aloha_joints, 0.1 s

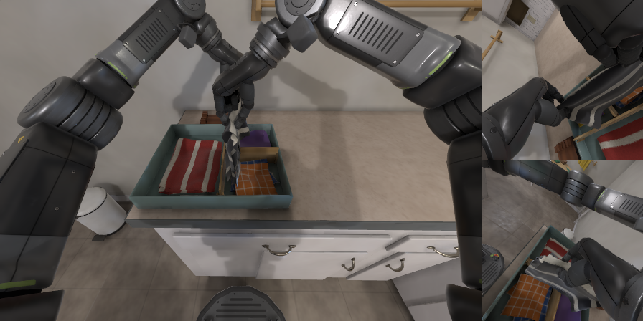R joints 113 25 -80 89 123 -74 -22, 410 16 243, 0 0 -100, -1 100 0, 0, tips 15 41 122, 16 55 124, 7 45 63, -10 43 56, -22 42 51. L joints 105 12 -68 50 106 -86 -49, 578 16 241, 18 1 -98, -1 100 0, 0, tips 16 -41 123, 17 -56 124, 6 -45 63, -10 -43 56, -22 -41 51. Torso joints 306. Base. Head 0 42. Camera 92 0 435, 72 0 -69, 0 -100 0
[1.836, 0.212, -1.192, 0.874, 1.853, -1.493, -0.859, 0.00, 0.016, -0.041, 0.123, 0.017, -0.056, 0.124, 0.006, -0.045, 0.063, -0.010, -0.043, 0.056, -0.022, -0.041, 0.051, 1.978, 0.439, -1.397, 1.545, 2.154, -1.300, -0.380, 0.00, 0.015, 0.041, 0.122, 0.016, 0.055, 0.124, 0.007, 0.045, 0.063, -0.010, 0.043, 0.056, -0.022, 0.042, 0.051, 0.306, 0.000, 0.000, 0.000, 0.001, 0.733]

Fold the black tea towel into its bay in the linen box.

[1.836, 0.212, -1.192, 0.874, 1.853, -1.493, -0.859, 0.00, 0.017, -0.056, 0.116, 0.019, -0.042, 0.118, 0.006, -0.044, 0.063, -0.011, -0.042, 0.056, -0.021, -0.041, 0.051, 1.979, 0.439, -1.397, 1.545, 2.154, -1.300, -0.380, 0.00, 0.017, 0.055, 0.116, 0.019, 0.040, 0.117, 0.007, 0.045, 0.063, -0.010, 0.043, 0.056, -0.021, 0.041, 0.052, 0.306, 0.000, 0.000, 0.000, 0.001, 0.733]
